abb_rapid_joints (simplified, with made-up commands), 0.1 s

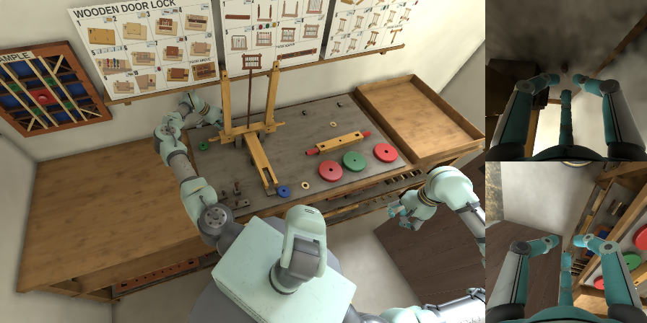R joints 97 45 -81 106 144 -128 63, 475 -229 986, 1 0 -100, 72 70 0, 28, tips 0 -22 147, 19 11 146, -19 11 146. L joints 87 73 -104 52 -61 72 32, 540 590 863, 49 -40 -77, 14 91 -38, 24, tips 0 20 147, 17 -10 147, -17 -10 147. Torso joints 296. Base. Camera -107 29 1780, 46 32 -83, 59 -80 2
T_ROB_R: MoveAbsJ [97.3,45.3,-80.7,106.1,144.0,-127.9,63.4], v10, fine, tool0;
T_ROB_R: g_MoveTo 27.7;
T_ROB_R: Set_thumb [0.0,-21.8,146.6];
T_ROB_R: Set_index [18.7,10.9,146.4];
T_ROB_R: Set_middle [-19.1,11.0,146.3];
T_ROB_L: MoveAbsJ [87.4,72.6,-103.7,52.3,-61.3,71.6,31.9], v10, fine, tool0;
T_ROB_L: g_MoveTo 23.6;
T_ROB_L: Set_thumb [0.0,20.1,146.7];
T_ROB_L: Set_index [17.1,-10.0,146.9];
T_ROB_L: Set_middle [-17.0,-9.6,147.1];
Set_torso [296.0];
Set_base [0.0,0.0,0.0];

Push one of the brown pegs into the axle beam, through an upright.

T_ROB_R: g_MoveTo 28.2;
T_ROB_R: Set_thumb [0.0,-21.8,146.3];
T_ROB_R: Set_index [19.0,11.5,146.4];
T_ROB_R: Set_middle [-19.3,11.2,146.4];
T_ROB_L: MoveAbsJ [87.2,72.7,-102.9,52.5,-61.8,73.3,24.2], v40, fine, tool0;
T_ROB_L: Set_thumb [0.0,20.2,146.8];
T_ROB_L: Set_index [17.1,-10.2,146.9];
T_ROB_L: Set_middle [-17.1,-9.6,147.0];
